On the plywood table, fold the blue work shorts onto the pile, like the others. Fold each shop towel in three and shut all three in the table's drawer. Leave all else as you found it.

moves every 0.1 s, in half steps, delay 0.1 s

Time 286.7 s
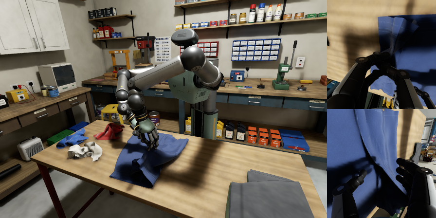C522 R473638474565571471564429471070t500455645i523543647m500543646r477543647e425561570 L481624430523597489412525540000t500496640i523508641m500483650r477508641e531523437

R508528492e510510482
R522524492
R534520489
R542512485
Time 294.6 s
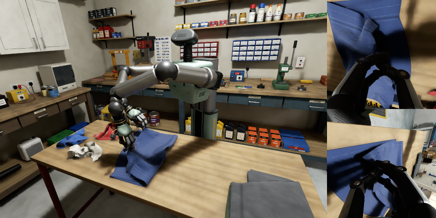C522 R459641519565571471564429471000t500493645i523493644m500509649r477494644e419558611 L445639450516598492410518541000t500495640i523509640m500483650r477509640e503537454

R472508518 L478516514
R472510518 L478518516
R474512518 L478518514
R474512518 L478518514
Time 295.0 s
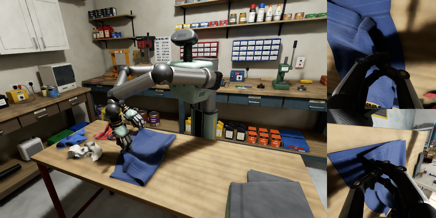C522 R453643523564571471564429471000t500493645i523493644m500509649r477494644e419558614 L440643453516598492410518541000t500495640i523509640m500483650r477509640e498541459

R474512516 L480518514
R476510516 L482516512502500500500
R480508514 L486512510
R486506510 L490508508
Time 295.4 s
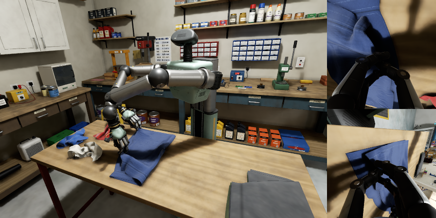C522 R447646527565570471564429471000t500493645i523493644m500509649r477494644e419558615 L435646456516598493410518541000t500495640i523509640m500483650r477509640e494546465

R492504506 L494506506
hold
R500498500 L502500500
R502498500
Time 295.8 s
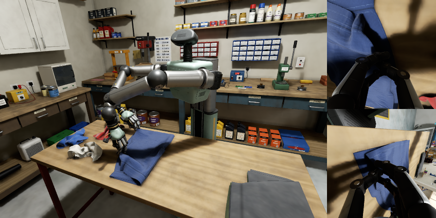C522 R445647528565571471564429471000t500493645i523493644m500509649r477494644e419558616 L433648457516598493410518541000t500495640i523509640m500483650r477509640e492549469

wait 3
L506498498
R504498498 L508498498
L508498498
hold
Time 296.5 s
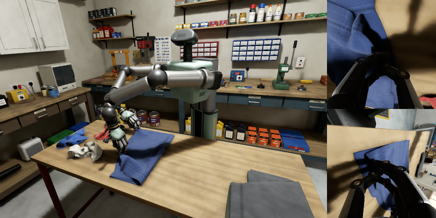C522 R445647528565571471564429471000t500493645i523493644m500509649r477494644e419558615 L433648457516598493410518541000t500495640i523509640m500483650r477509640e492549468

hold
hold
R496502500 L498504498
R490506500 L492510494500500502500
R488508500 L488512494
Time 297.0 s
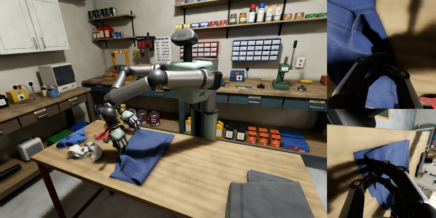C522 R444647528564571471564429471000t500493645i523493644m500509649r477494644e419558615 L433648456516598493410517541000t500495640i523509640m500483650r477509640e492549468

R490508500 L490510494
R490508500 L490510494502500502500
R490508500i500501500 L490510494
R494506500t500508496i500506501m500491496r500505501 L496508496500498502500t500493495i500495502m500521492r500494502
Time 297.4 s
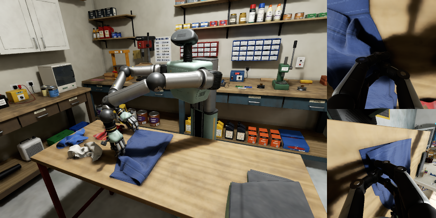C522 R441649528565570471564429471000t500493645i523493644m500509649r477494644e419559614 L429651455515599493410516541000t500495640i523509640m500483650r477509640e490553472

Rt500498498i500515502m500500497r500514502 Lt500509502i500484505m500510495r500484505
Rt500491500i500516502m500506498r500519503 Lt500520505i500481505m500503497r500481505
Rt500489500i500517502m500506498r500517502 Lt500522505i500481504m500502496r500481504
Rt500490501m500506499 Lt500521504r500485503
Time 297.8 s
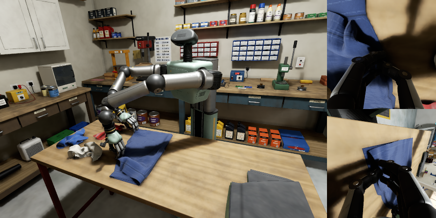C522 R440650528565571471564429471001t500491644i523504645m500510647r477505645e419559613 L428652454514599493410516540000t500502641i523497644m500485648r477497644e489555473

Rt500495500m500503500 Lt500510502m500499499r500488502
Lt500503501r500491502
Rt500499500i500503500m500502500r500503500 Lt500501500i500496501m500498500r500491501
R500494500t500498500i500503500m500502500r500503500 Lm500497500
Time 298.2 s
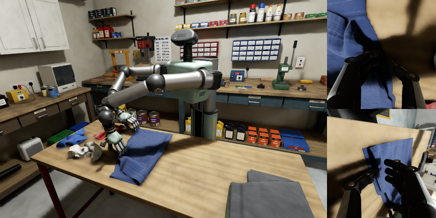C522 R440650528565571471564429471015t500482645i523515646m500516647r477515647e419559613 L428652454514599493410516540017t500519645i523486646m500484646r477482646e489555473

R498492500m500502500 Lt500502500m500497500
R498490502t500495500i500504500m500504500r500504500 L506496500t500504500i500495500m500496500r500495500
R498492502t500498500i500502500m500502500r500502500 Lt500502500i500497500m500498500r500498500
R498492502t500495500i500504500m500505500r500505500 Lt500505500i500494500m500496501r500498500
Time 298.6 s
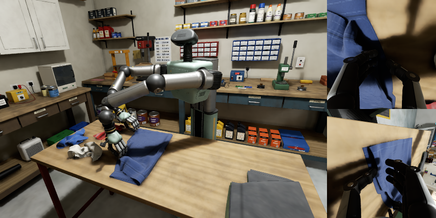C522 R440649528564571471564429471020t500480645i523518646m500518647r477518647e419559613 L428652455514599493410516540022t500520645i523482647m500481646r477476647e489555473

R498492502t500498500i500502500m500502500r500502500 L504498500t500502500i500497500m500499501r500503500
R496492502t500495500i500505500m500505500r500505500 Lt500505500i500495500m500496500r500500499
R496492502t500494500i500506500m500506500r500506500 Lt500505500i500495500m500495500r500498500
Rr500505500 Lt500505500r500497500
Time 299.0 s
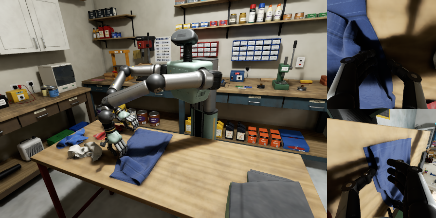C522 R438648529565571471564429471027t500477645i523522646m500522647r477522647e419558614 L428651454514599493410516540029t500524645i523477647m500478647r477476647e489555473

R502496500 Lm500497500
hold
hold
R494490504500500502500t500498500i500502500m500502500r500502500e500488496 L508488502502500504500t500501500i500499500m500499500r500499500
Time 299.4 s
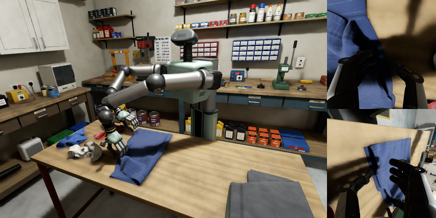C522 R438647529564571471564429471038t500472645i523527646m500527647r477527647e419558614 L428652454514599493410516540038t500529645i523473647m500473647r477473647e489555473

R482482510502500504500e500476496 L508478504504500506500
R476474512502500508500t500495500i500505500m500505500r500505500e502472500 L510466502504500510500t500505500i500495500m500496500r500495500
R474468512502498512500t500492500i500508500m500508500r500508500e504470498 L512460506506498514500t500508500i500492500m500492500r500492500
R484462506500490516500t500491500i500509500m500509500r500509500e504466492 L518456510504486512500t500510500i500490500m500490500r500490500
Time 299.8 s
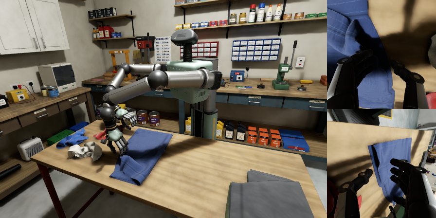C522 R433643531562573471567432470044t500469645i523530646m500530647r477530647e419553615 L429647455509600496409510540043t500531645i523471647m500471647r477471647e493549466

R496458496498482522500 L524454512502474506500
R500458490498480526500 L532456509502470504500
R498460486498480526500 L540460507502470504500
R498462482496478524500 L546464507502468504500
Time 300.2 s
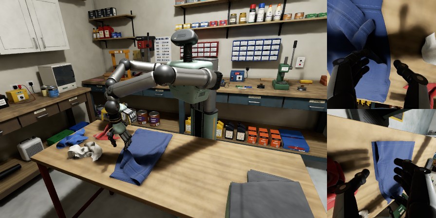C522 R431635530552583477580444480058t500462645i523537646m500538647r477537647e421545614 L434638458504600499403504523059t500539645i523463647m500462647r477463647e501542455

R498466480496478524500t500499500 L548466507502468504500
R498474482496478524500 L546472505502470504500
R498482482496476522500 L546478503500470504500e538476471
R500488482498474518500 L546486503500472502500e532474479
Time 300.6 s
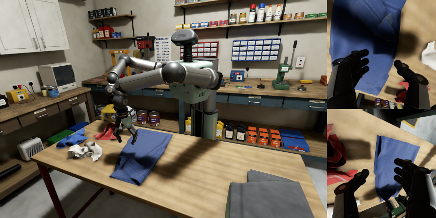C522 R430629526540590483591459496059t500461645i523538646m500538647r477538647e422536609 L444631459500600500400500500060t500539645i523462647m500462647r477462647e511538445

R500488480500472516500 L544486503500472500500e528484482
R502490476500470514500 L546488501502472498500e528494480
R504492474498470514500 L548488499502474498500
R508492472498470514500 L550490499500474500500e532492479
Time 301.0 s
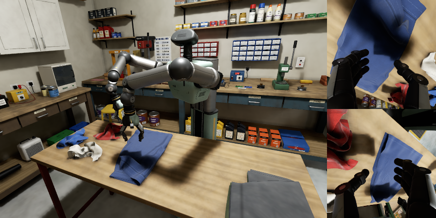C522 R429627522532594490594470516059t500461645i523538646m500538647r477538647e424531600 L453629460500600500402500479060t500539645i523462647m500462647r477462647e519533440

R510492472498470516500 L550490499500472500500e532482485
R510492470500472516500 L550490499500472500500e534484485
R510494470500472514500 L552492497500474498500
R511494468498470514500 L552492497500474498500
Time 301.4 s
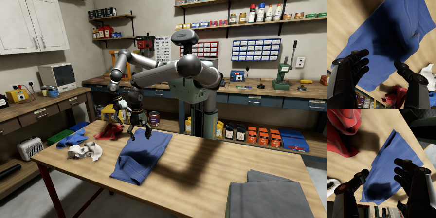C522 R431626515523597495591480537059t500461645i523538646m500538647r477538647e427526590 L463627460499600500409499460060t500539645i523462647m500462647r477462647e527530435

R511494468498470514500 L550492497500472500500
R511494468498470514500 L550492497500472500500
R511496468498472514500 L552492497500474500500e538490485
R511496468498472514500 L552492497500474498500e538480491
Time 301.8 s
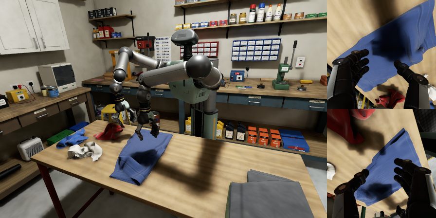C522 R432625508514599499582489557059t500461645i523538646m500538647r477538647e431522580 L474626459499600500419500442060t500539645i523462647m500462647r477462647e536531430

R512494470500472514500 L550492497500474498500e538486491
R510494474500474514500 L546494499500474500500e536498489
R508494478498476512500 L540494499500478500500
R506496484498482508500 L530494500500484498500
